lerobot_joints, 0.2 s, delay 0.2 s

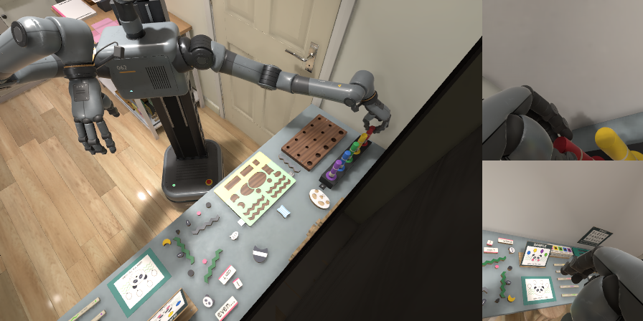R joints 109 52 -58 91 -97 100 -118, 496 -4 462, 0 1 -100, 100 0 0, 96, tips 17 -13 122, 29 106 123, 6 107 125, -18 107 121. L joints 2 61 41 58 31 -66 15, 325 878 144, 3 5 -100, -45 -89 -5, 13, tips 17 -32 122, 25 -60 124, 6 -61 124, -14 -43 56. Torso joints 629. Base. Camera 935 311 967, -53 2 -85, 8 100 -3
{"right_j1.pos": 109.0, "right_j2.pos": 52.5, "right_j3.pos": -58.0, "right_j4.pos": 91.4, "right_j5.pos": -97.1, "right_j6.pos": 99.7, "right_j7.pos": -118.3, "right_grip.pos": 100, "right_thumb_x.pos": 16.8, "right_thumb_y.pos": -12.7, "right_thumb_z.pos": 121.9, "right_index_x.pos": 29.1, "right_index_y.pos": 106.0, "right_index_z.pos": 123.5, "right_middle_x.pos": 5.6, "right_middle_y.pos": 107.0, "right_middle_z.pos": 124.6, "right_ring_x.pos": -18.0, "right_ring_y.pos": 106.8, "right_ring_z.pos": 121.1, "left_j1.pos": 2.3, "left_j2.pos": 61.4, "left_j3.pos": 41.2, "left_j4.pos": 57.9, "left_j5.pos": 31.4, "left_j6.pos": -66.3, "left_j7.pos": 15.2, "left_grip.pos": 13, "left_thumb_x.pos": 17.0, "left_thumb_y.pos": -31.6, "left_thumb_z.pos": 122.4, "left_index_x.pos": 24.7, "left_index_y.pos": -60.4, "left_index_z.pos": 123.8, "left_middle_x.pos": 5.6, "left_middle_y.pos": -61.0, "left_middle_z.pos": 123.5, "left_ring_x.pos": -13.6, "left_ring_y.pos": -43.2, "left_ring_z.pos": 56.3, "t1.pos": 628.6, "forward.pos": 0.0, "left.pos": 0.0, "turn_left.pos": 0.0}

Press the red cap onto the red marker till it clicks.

{"right_j1.pos": 109.0, "right_j2.pos": 52.9, "right_j3.pos": -57.8, "right_j4.pos": 91.6, "right_j5.pos": -96.9, "right_j6.pos": 99.8, "right_j7.pos": -118.4, "right_grip.pos": 100, "right_thumb_x.pos": 16.8, "right_thumb_y.pos": -12.7, "right_thumb_z.pos": 121.9, "right_index_x.pos": 29.1, "right_index_y.pos": 105.9, "right_index_z.pos": 123.5, "right_middle_x.pos": 5.6, "right_middle_y.pos": 107.0, "right_middle_z.pos": 124.6, "right_ring_x.pos": -18.0, "right_ring_y.pos": 106.8, "right_ring_z.pos": 121.1, "left_j1.pos": 1.8, "left_j2.pos": 62.8, "left_j3.pos": 42.6, "left_j4.pos": 60.0, "left_j5.pos": 32.2, "left_j6.pos": -70.8, "left_j7.pos": 15.3, "left_grip.pos": 0, "left_thumb_x.pos": 20.0, "left_thumb_y.pos": -58.3, "left_thumb_z.pos": 111.6, "left_index_x.pos": 23.8, "left_index_y.pos": -47.8, "left_index_z.pos": 119.1, "left_middle_x.pos": 5.6, "left_middle_y.pos": -46.9, "left_middle_z.pos": 117.7, "left_ring_x.pos": -13.4, "left_ring_y.pos": -42.7, "left_ring_z.pos": 57.0, "t1.pos": 627.7, "forward.pos": 0.3, "left.pos": 0.0, "turn_left.pos": 0.0}
